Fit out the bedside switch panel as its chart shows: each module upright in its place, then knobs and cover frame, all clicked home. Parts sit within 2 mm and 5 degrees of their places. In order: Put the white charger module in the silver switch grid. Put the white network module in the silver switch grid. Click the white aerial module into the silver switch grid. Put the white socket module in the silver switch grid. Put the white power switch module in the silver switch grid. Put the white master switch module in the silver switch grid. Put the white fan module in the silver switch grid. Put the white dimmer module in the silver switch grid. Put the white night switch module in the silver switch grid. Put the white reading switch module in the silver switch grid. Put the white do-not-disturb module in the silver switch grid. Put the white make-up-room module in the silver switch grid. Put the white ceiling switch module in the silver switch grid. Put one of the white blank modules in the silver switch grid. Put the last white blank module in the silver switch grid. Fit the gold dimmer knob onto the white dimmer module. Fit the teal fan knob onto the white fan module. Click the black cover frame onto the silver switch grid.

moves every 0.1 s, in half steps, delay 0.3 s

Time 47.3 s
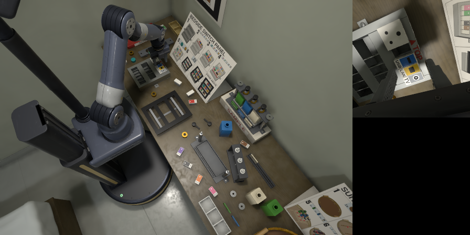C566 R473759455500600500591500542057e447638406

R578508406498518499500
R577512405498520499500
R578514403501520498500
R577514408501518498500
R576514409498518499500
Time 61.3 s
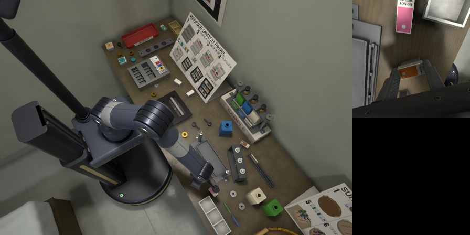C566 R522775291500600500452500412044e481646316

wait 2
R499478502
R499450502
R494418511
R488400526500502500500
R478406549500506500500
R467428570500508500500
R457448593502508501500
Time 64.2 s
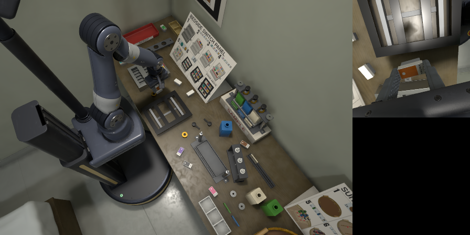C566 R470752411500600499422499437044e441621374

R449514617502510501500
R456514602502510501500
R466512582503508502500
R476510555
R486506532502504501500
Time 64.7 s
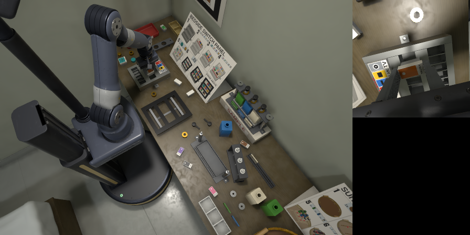C566 R456756442500600499416500445044e438628394

R494504515
R498502506
R499500502
hold
hold
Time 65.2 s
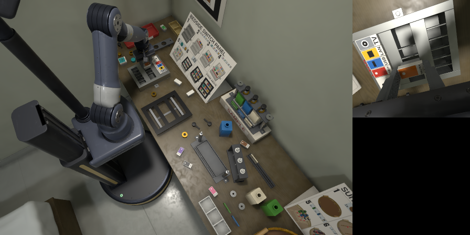C566 R451758453499600500414499449044e436633403

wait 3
R501500496
hold
R502498497
hold
hold
R498512499
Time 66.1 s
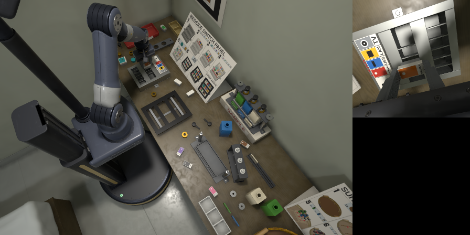C566 R451758453499600500414499449044e436633403

R498526499
R498534499
R500538497
R501536498
R501534496
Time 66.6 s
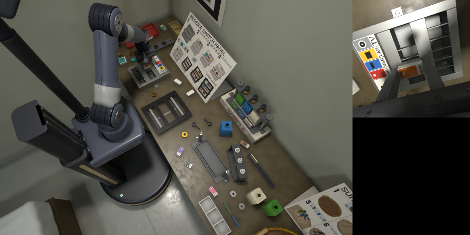C566 R451761453499600500414499449044e437634405

R501516496
R501502496
hold
hold
R501502496500500500510
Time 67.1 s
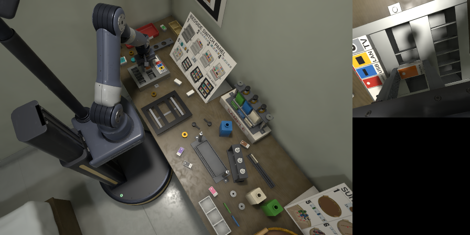C566 R451768454499600500414500449044e438638409

R501502496500500500509
hold
hold
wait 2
R498494499
R490476503
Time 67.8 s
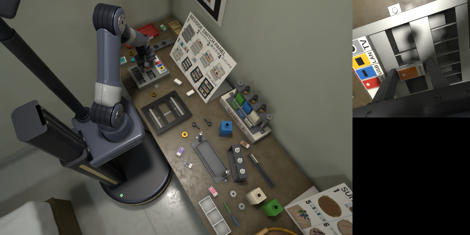C566 R451768453499600500414500449053e438638409

R477458510500502500500
R457458520500504500500
R437468530500506500504
R420484540500508500500
R407498547500508500500
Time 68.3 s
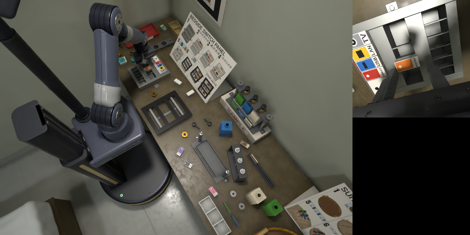C566 R448762455499600500414500450053e436635407

R398508549500508500500
R402514547500510500500
R413518542502508501500
R429520534502506501500
R453516522
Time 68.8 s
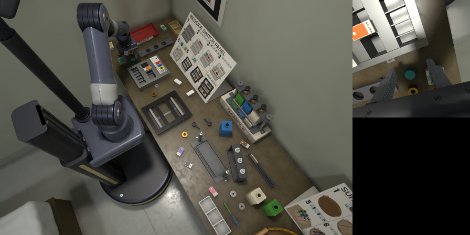C566 R424761468500600500410500456057e424637411

R473514512500502500500
R488508506502502501500
R493504502
hold
R501500498500500500500
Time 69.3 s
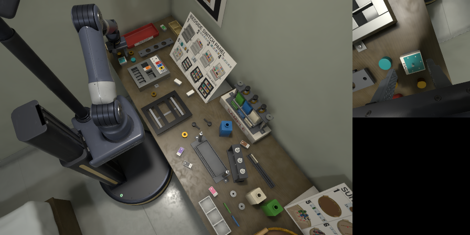C566 R409765475501600500408500460057e415644417

hold
R501498498
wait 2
R500512500500498500500
R500528500
R500538500500498500500
R501536498500498500500
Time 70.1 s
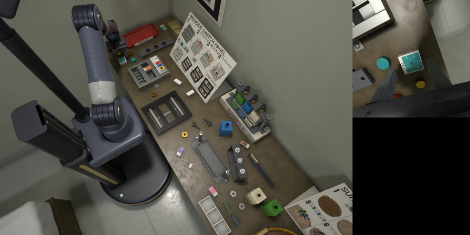C566 R409766475500600500408500460057e414644418

R501526498
R501514498500498500460
R500506500502500501460
R501504498502500501460
R500502497500500500460
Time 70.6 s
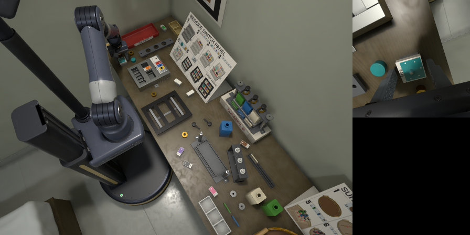C566 R409775476500600500409500459057e414650422

R500502497500500500490
R500502497500500500490
R500502497500500500490
hold
hold
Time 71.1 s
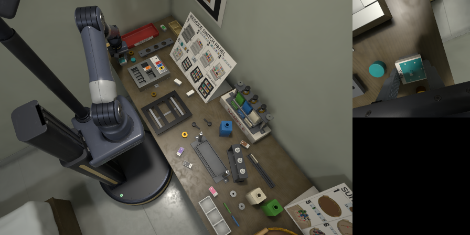C566 R409775476500600500409500458044e414650423

hold
R500480497
R502460497
R505446496500492500500
R506444495500482500500
R512450494500468500500
R520460490500452500500
R527470488500436500500
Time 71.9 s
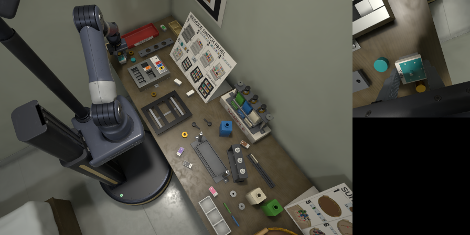C566 R409768476500600500410500456044e415646419

R530478487500426500500
R532482487500422500500
R534486485500422500500
R534488485500420500500
R532492487500420500500
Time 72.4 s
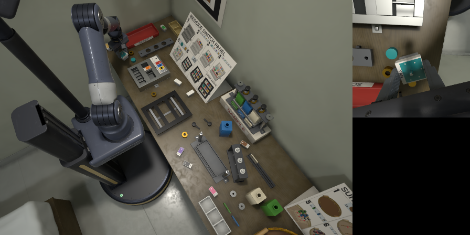C566 R415758473500600500442500418044e418639413

R532496487498422499500
R531496486501422498500
R531496486500422500500
R534498485500420500500
R534502485500420500500
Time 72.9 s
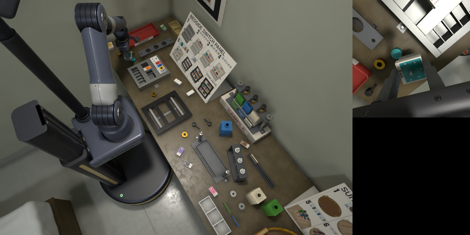C566 R424756470500600500513500401044e422637410

R531500486500420500500
R531500486500420500500
R534502485500420500500
R532502487501422498500
R532502487501420498500
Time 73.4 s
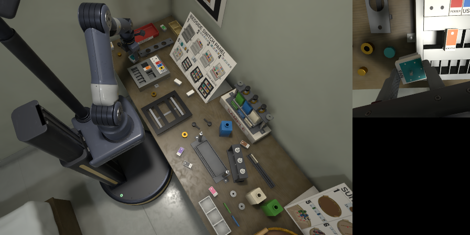C566 R432756466500600500577500436044e427635408

R531502486500420500500
R531502486500422500500
R527502488500430500500
R523502490500442500500
R516502492500462500500
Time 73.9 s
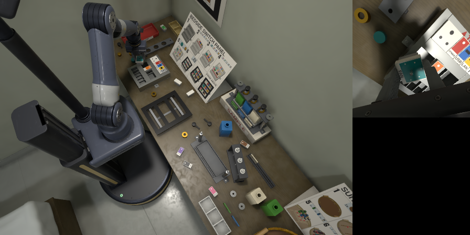C566 R442757463500600500599500513044e432635407

R509502494501478498500
R504500495501490498500
R502500497500494500500
hold
hold
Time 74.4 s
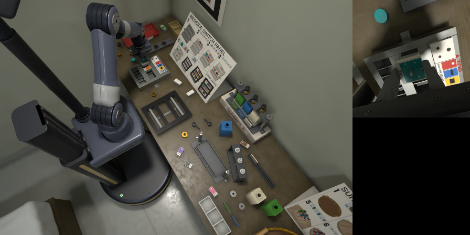C566 R446758461500600500586500550044e434635406

hold
R499510502
R498524503
R498534503
R500538500
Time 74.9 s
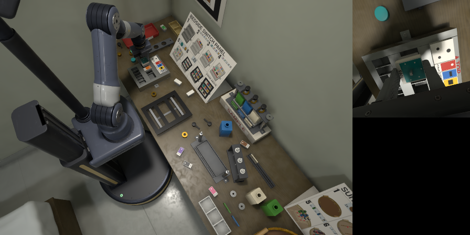C566 R447759461500600500586500552044e434636407

R501538498
R500534497
R500512497
R501500498
hold
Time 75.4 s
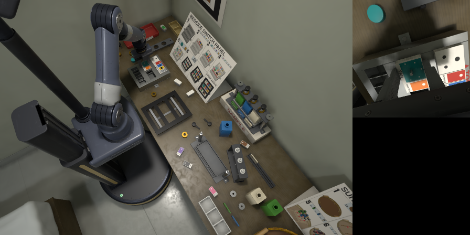C566 R446767462500600500586500552044e435640412

R501498498
hold
hold
R501498498500500500510
R501498498500500500509
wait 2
